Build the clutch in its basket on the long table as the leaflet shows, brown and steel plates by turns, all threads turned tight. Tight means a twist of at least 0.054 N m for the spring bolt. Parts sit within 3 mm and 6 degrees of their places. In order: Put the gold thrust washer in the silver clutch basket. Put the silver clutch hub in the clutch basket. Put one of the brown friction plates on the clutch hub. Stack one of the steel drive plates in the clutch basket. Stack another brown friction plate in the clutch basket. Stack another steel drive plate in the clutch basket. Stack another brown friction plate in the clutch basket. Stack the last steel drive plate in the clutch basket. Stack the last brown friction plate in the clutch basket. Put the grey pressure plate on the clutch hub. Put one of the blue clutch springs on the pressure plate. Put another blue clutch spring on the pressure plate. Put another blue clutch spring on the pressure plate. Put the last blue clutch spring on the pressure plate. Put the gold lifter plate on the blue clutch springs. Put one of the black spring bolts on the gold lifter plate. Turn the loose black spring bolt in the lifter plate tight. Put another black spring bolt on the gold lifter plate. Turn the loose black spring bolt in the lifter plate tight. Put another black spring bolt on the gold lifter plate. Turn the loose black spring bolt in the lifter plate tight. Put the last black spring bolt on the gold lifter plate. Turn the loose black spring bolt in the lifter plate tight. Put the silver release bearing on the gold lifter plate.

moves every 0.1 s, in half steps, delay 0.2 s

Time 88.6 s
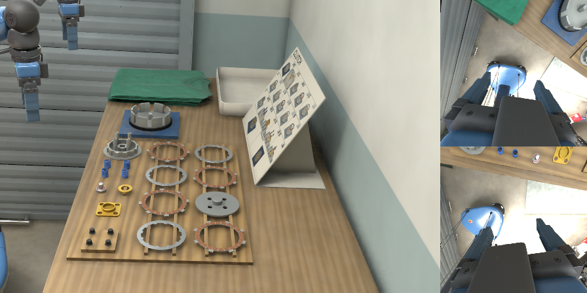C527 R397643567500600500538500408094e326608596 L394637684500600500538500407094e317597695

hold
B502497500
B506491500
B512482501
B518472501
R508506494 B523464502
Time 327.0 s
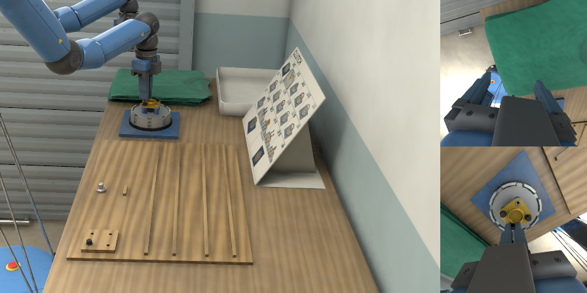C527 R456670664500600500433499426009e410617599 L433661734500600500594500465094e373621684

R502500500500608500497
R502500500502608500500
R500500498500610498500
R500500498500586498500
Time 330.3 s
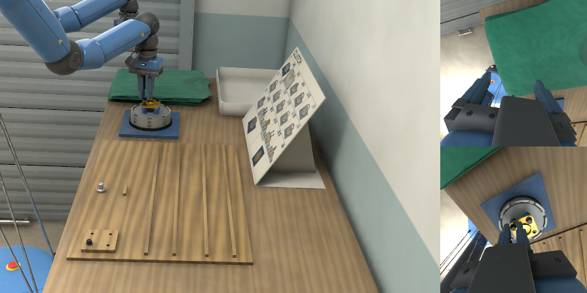C527 R456670664500600500600500508015e410617599 L433661734500600500594500465094e373621684

R498500498500398500500
R498500500500438500500
R500500500500480498500
hold
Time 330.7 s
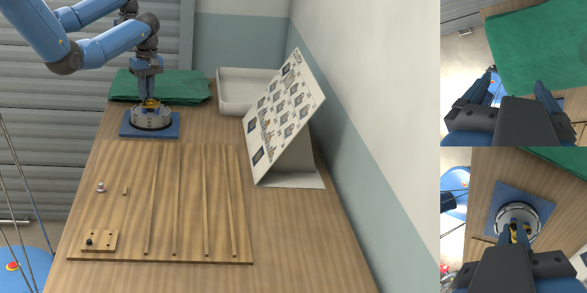C527 R456670664500600500579500562015e410617599 L433661734500600500594500465094e373621684

R500500500500500500500
hold
R500498500500500500491
hold
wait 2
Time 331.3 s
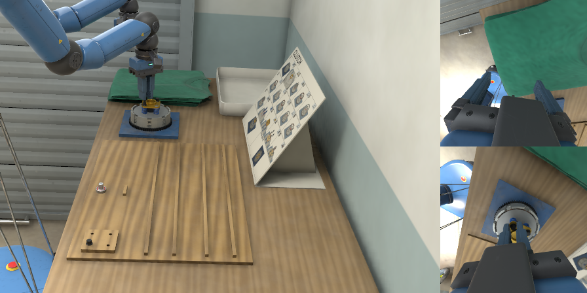C527 R456670664500600500578500562015e410617599 L433661734500600500594500465094e373621684

hold
R500500500
R500500500500508500500
R500500500500546500497
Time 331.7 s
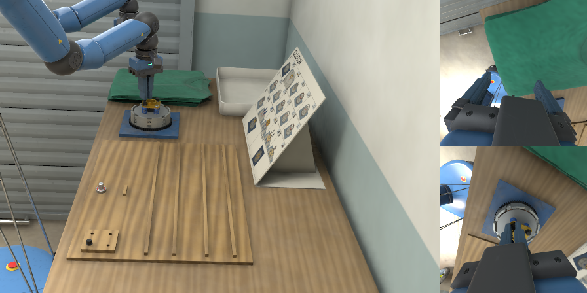C527 R456670664500600500579500562009e410617599 L433661734500600500594500465094e373621684

R500500500500586500497
R500500500500602500497
R500500500500604500497
R500500500500606500500
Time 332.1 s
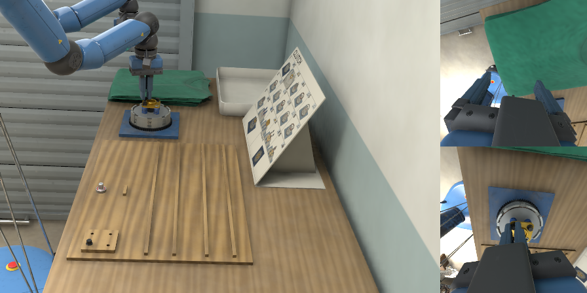C527 R456670664500600500600500503009e410617599 L433661734500600500594500465094e373621684

R500500500500606500500
R500500500500606500500
R500500500502606500500
R500500500502606500500
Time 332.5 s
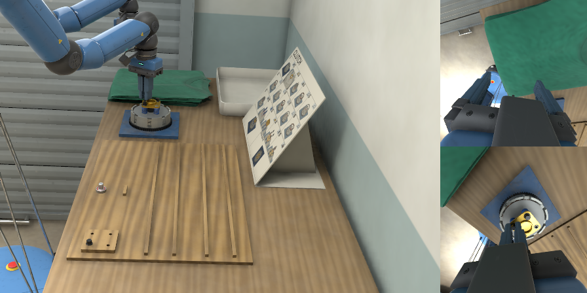C527 R456670664500600499577499437009e410617599 L433661734500600500594500465094e373621684

R502500500500606500500
R502500500500606500500
R502500500500606500497
R502500500500606500497
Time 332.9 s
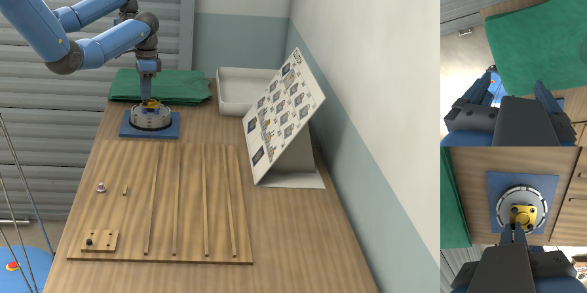C527 R456670664500600500497500400009e410617599 L433661734500600500594500465094e373621684

R502500500500606498500
R502500500500606498500
R502500500502604498500
R502500500502606498500
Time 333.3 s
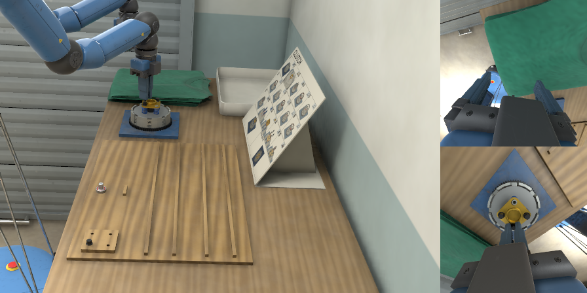C527 R456670664500600499432499426009e410617599 L433661734500600500594500465094e373621684

R500500498500606500500
R500500498500606500500
R500500500500598500500
R500500500500562500500
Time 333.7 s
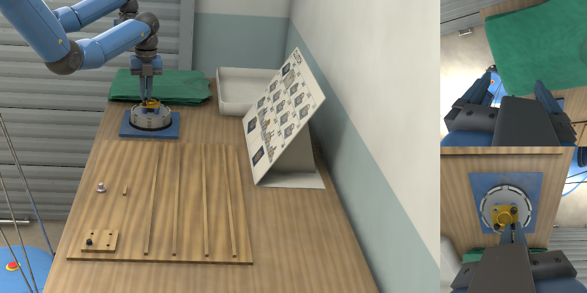C527 R456670664500600500400500498009e410617599 L433661734500600500594500465094e373621684

hold
hold
hold
R500500498500502500510
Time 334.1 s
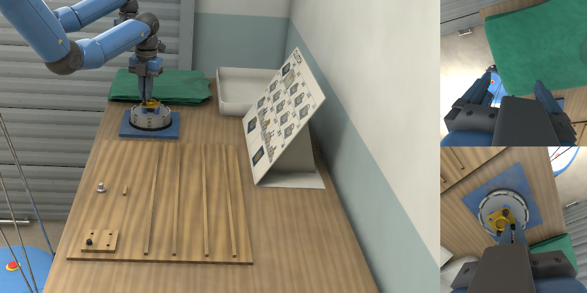C527 R456670664500600500403500525010e410617599 L433661734500600500594500465094e373621684

hold
hold
hold
hold
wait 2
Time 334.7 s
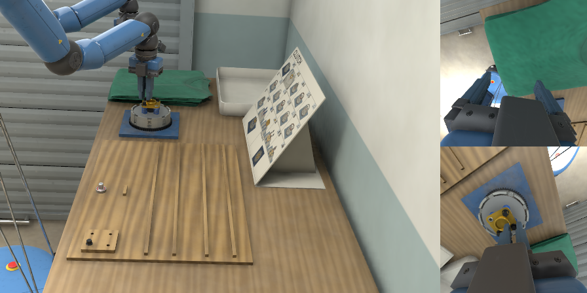C527 R456670664500600500403500526020e410617599 L433661734500600500594500465094e373621684

hold
R500488502
R500476494500494500500
R498474460500470500500
R494482422500446500500
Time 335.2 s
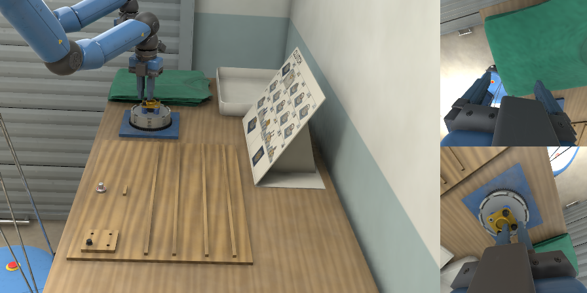C527 R456668664500600500403500525020e410617599 L433661734500600500594500465094e373621684

R493492400500432500500
R492500389500426500500
R492506389498424500500
R494508390498424500500
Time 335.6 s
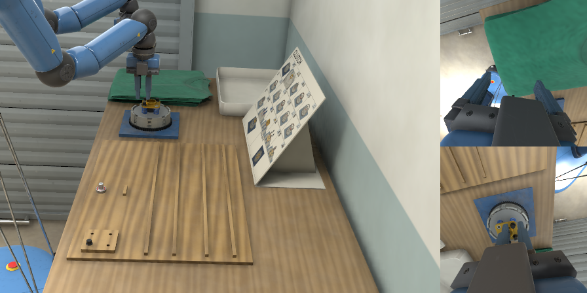C527 R454665644500600501403500476020e404626584 L433661734500600500594500465094e373621684

R494508390498424500500
R492508389498424500500
R492506389498424500500
R492506389500426500500
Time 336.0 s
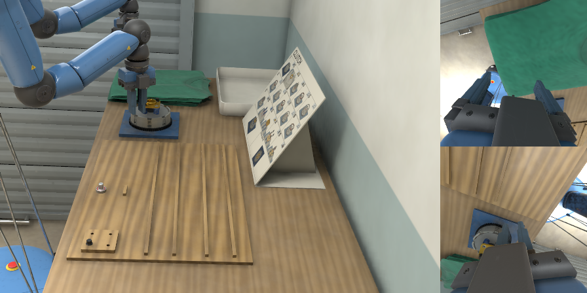C527 R453667619500600500432500426020e395631569 L433661734500600500594500465094e373621684

R494508390500426500500
R494508390498426500500
R494508390498424500500
R494508392498424500500
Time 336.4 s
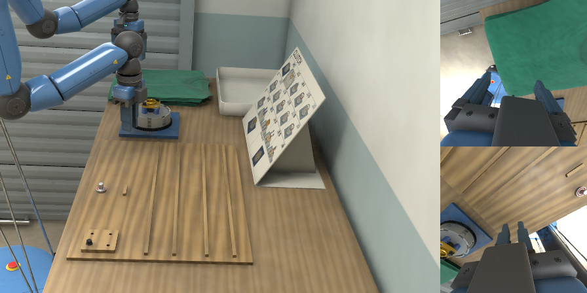C527 R451668598500600501476501403020e384633558 L433661734500600500594500465094e373621684

R494506390498426500500
R494506390498426500500
R494508390498424500500
R494508388498424498500
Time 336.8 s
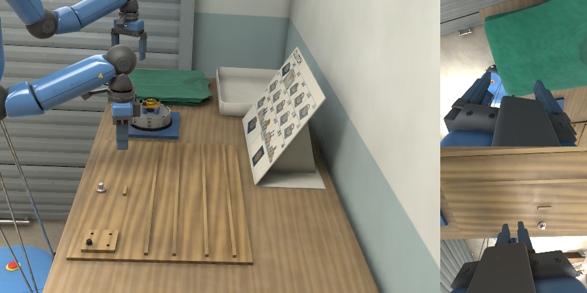C527 R450670574500600501533501406020e374633555 L433661734500600500594500465094e373621684

R494508388498426498500
R492508387496426500500
R494506390496424500500
R496506390498424500500
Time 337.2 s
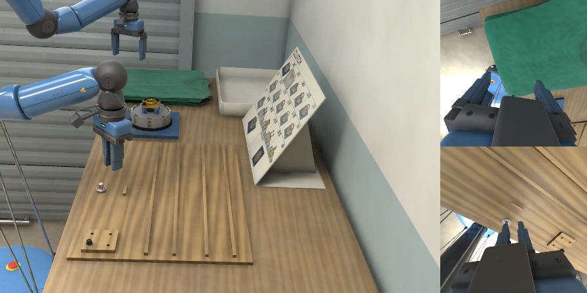C527 R448671549500600501579501439020e371633558 L433661734500600500594500465094e373621684

R494508388498426500500
R494508388498426500500
R494508388498424500500
R494510390498426500500
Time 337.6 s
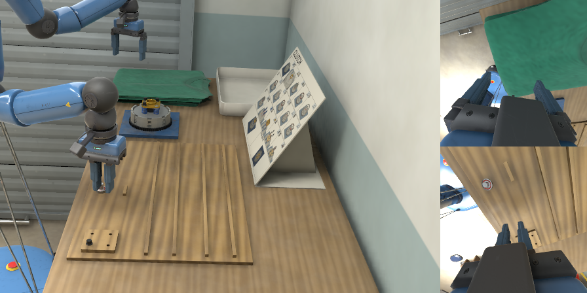C527 R446673522500600501600500499020e378633558 L433661734500600500594500465094e373621684

R495518400498432500500
R496524418498442500500
R497528452498464500500
R499526482
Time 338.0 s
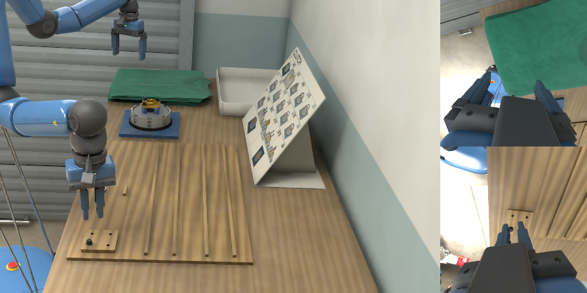C527 R445677501500600501587499549020e386633552 L433661734500600500594500465094e373621684

R500514498
hold
hold
hold
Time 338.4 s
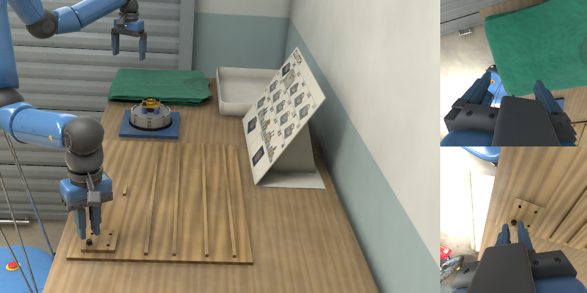C527 R445680499500600500584500554020e386633552 L433661734500600500594500465094e373621684

hold
hold
R500514500
R502526500
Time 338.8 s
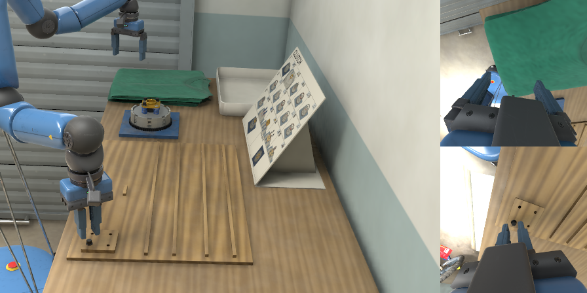C527 R445680499500600500585500553020e386633552 L433661734500600500594500465094e373621684

R500524500
R500516498
R500508500
R500502500
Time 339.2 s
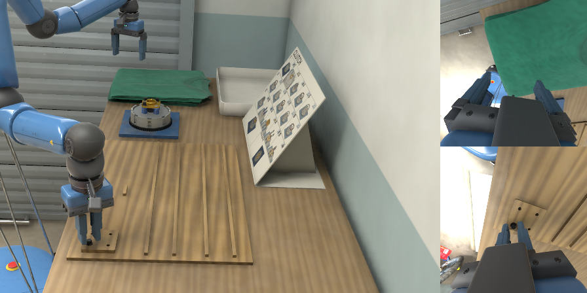C527 R445685499500600500585500553020e386633552 L433661734500600500594500465094e373621684

hold
hold
R500498500500498500480
hold
R500500500500500500500
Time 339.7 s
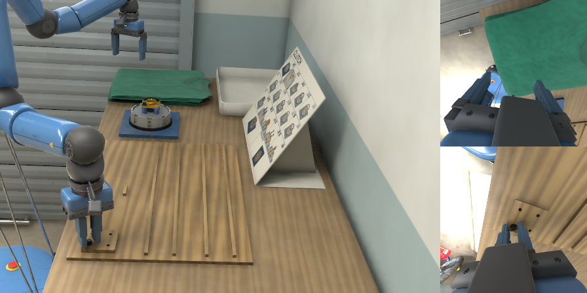C527 R445686499500600500584500554020e386633552 L433661734500600500594500465094e373621684

hold
hold
hold
hold
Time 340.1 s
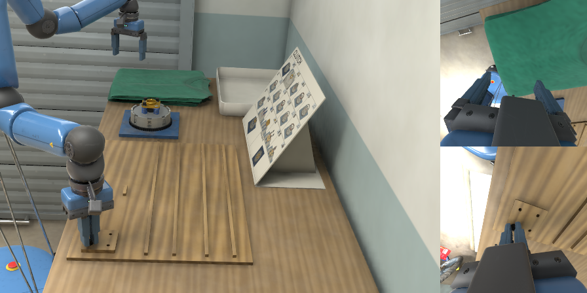C527 R445685499500600500584500554009e386633552 L433661734500600500594500465094e373621684

hold
R500476500
R500454506500498500500
R504454536500490500500
R508464571500480500500
R511476593500474500500
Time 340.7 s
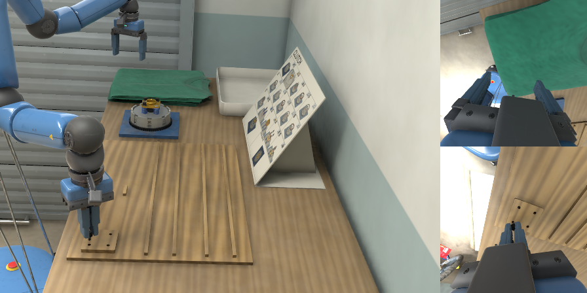C527 R446677504500600500581500558009e385633553 L433661733500600500594500465094e373621684

R513484601502472500500
R513488603502472500500
R513490603502474500500
R513490603502474500500
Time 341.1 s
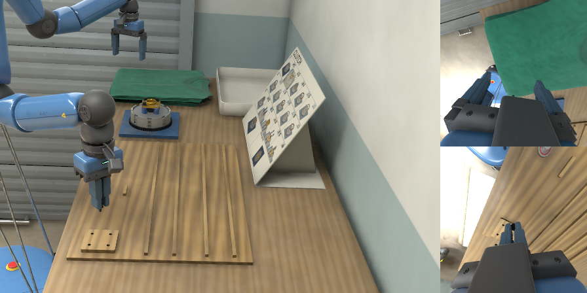C527 R448674526500600499567501574009e378633558 L433661734500600500594500465094e373621684

R515490605502472500500
R515490605502472500500
R515490605502472500500
R515490605502472500500
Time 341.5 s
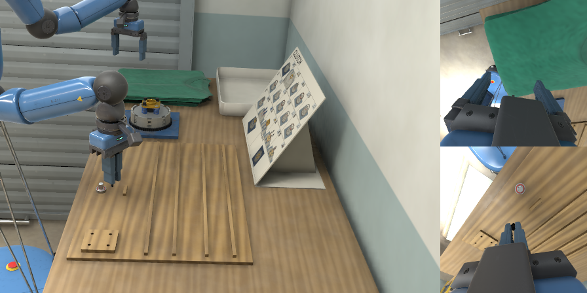C527 R451671549500600499550501587009e375633557 L433661734500600500594500465094e373621684

R515490605502472500500
R515490605502472500500
R515490605502472500500
R515490605502472500500
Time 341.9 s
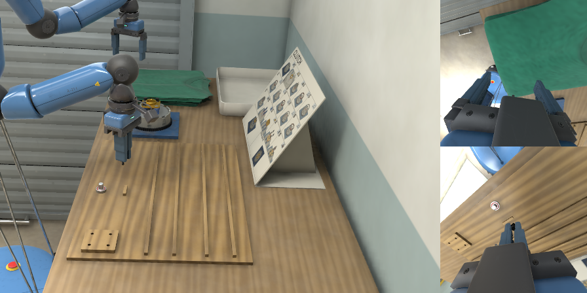C527 R454669570500600499533501594009e379633556 L433661734500600500594500465094e373621684

R515488605502474500500
R515490605502474500500
R514490607502472500500
R514488607502472500500
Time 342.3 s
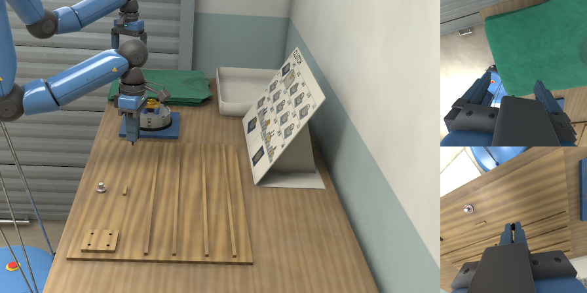C527 R457667593500600499513501599009e388633560 L433661734500600500594500465094e373621684

R517488605502472500500
R517488605502472500500
R515488605500472500500
R515488605500472500500
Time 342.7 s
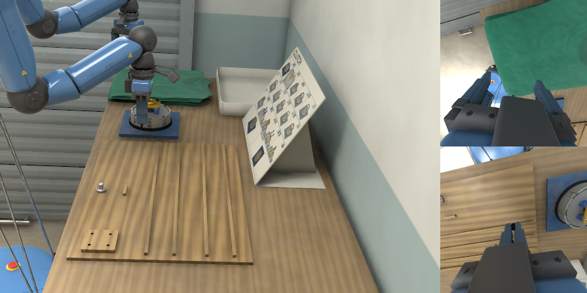C527 R461664619500600500488500599009e399630571 L433661734500600500594500465094e373621684

R515488605502472500500
R513490605502472498500
R513492601502474498500
R513502591502476500500
